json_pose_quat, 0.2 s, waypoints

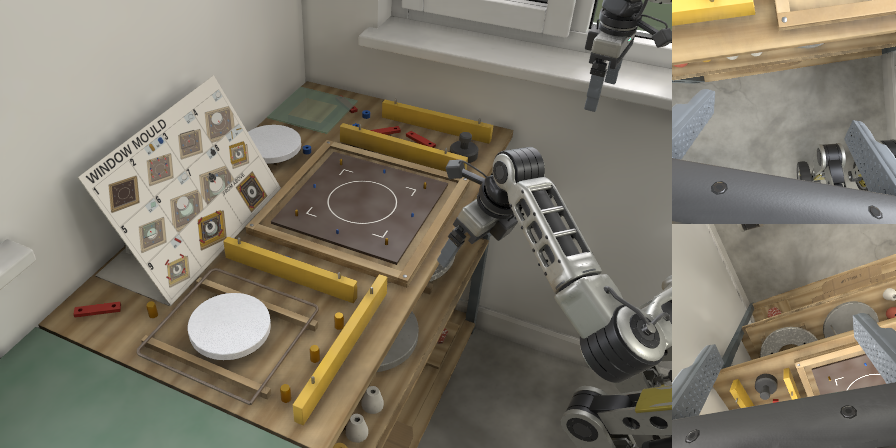R 341 -23 1115, 0 0 -100, 0 100 0, 110. L 427 339 962, 33 -9 -94, -26 -97 0, 110. Base. Camera 105 1216 1773, 43 -63 -64, -83 -55 -2
{"right": {"position": [0.341, -0.023, 1.115], "rotation": [0.000, 0.000, -1.000, 0.000], "gripper": 0.110}, "left": {"position": [0.427, 0.339, 0.962], "rotation": [0.023, 0.976, -0.129, 0.174], "gripper": 0.110}, "base": [0.000, 0.000, 0.000]}

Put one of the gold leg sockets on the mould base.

{"right": {"position": [0.340, -0.023, 1.116]}, "left": {"position": [0.426, 0.340, 0.962], "rotation": [0.025, 0.976, -0.130, 0.174]}, "base": [0.000, 0.000, 0.131]}
